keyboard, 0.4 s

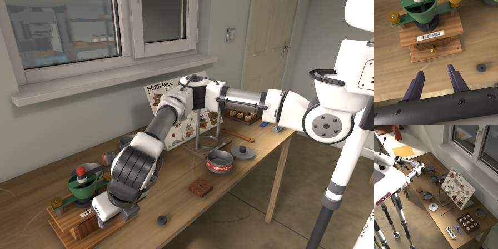R -166 460 424, -35 88 32, 68 0 73, 50. Base. Camera 590, 1 45 90, 100 -2 0

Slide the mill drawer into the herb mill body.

esc
